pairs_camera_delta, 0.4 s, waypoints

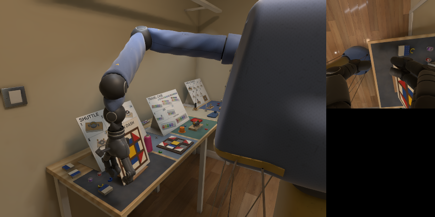R -168 270 737, 1 96 29, -72 -19 66, 45, tips 0 -34 159, 15 33 160, -15 33 161. Base. Camera 579, 0 -96 -29

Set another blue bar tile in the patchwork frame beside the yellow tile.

position x=-90 y=+50 z=+66 rotation rx=-0.5 ry=-7.6 rz=-1.8 grip=-1 thumb thumb_x=+0 thumb_y=+0 thumb_z=+0 index index_x=+0 index_y=+1 index_z=+0 middle middle_x=+0 middle_y=+0 middle_z=+0 | base forward=+0 left=+0 turn_left=+0.0
